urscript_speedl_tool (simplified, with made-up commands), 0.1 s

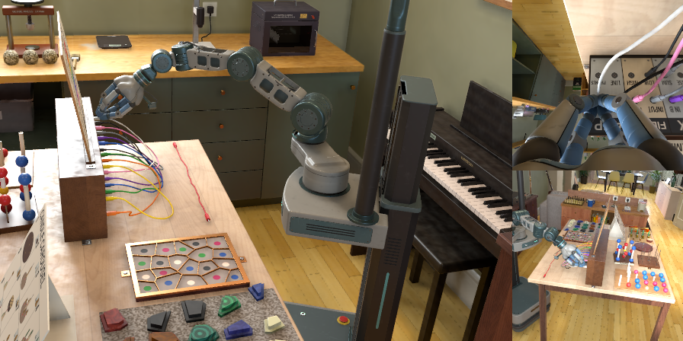R -455 785 1890, -72 66 -22, -25 -53 -81, 0, tips 0 -8 160, 10 0 160, 0 8 160, -9 0 161. Base. Camera 925, 3 45 89, 100 -7 0

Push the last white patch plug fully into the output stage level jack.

speedl(in_tool([-0.004, 0.015, 0.015, 0.00, 0.00, 0.00]), a=5)
rq_move(255)
set_thumb([0.000, 0.000, 0.000])
set_index([0.000, 0.000, 0.000])
set_middle([0.000, 0.000, 0.000])
set_ring([0.000, 0.000, 0.000])
set_base([0.000, 0.000, 0.00])
